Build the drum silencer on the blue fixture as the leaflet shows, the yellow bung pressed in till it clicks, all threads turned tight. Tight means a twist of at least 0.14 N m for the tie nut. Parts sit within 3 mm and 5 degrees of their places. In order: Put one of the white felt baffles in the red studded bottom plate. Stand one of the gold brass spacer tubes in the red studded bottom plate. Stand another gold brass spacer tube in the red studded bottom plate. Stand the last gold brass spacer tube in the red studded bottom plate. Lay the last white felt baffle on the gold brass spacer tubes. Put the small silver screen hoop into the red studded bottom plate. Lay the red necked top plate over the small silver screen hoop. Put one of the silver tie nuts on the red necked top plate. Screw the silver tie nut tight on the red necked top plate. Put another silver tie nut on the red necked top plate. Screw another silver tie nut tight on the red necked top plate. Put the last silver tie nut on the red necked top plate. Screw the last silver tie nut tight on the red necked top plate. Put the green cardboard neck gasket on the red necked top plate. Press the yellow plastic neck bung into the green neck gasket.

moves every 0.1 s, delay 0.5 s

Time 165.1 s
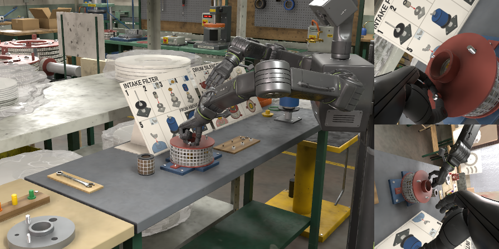C516 R526595700448584514473500404073t513497604i518582605m504581605r489582602l477582589e594572776 L502632635487598486570499428004t516472591i515448592m505463554r492465548l482466544e558560564

Lt500502500i500499500m500500501l500500501
Lt500502500i500498500
Lt500502500i500498500
hold
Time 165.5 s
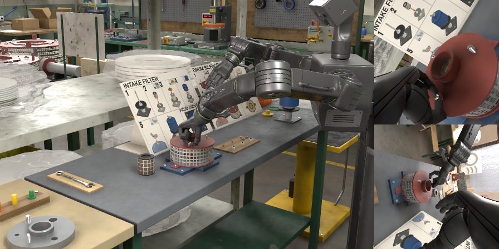C516 R526595700448584514473500404073t513497604i518582605m504581605r489582602l477582589e594572776 L501632635486598487569500427003t514471590i515449591m505463555r491465549l482466545e558560563

L501499500500490500500
L501499500500469500500t500502500m500500503r500501502l500500501
L501499500500449500500m500500504r500502503
L501499501500434500500m500500505l501502503e479500538
L501499501500428501500r499500504l501501504e476496551
L501499502499425501500m500500502e477483567
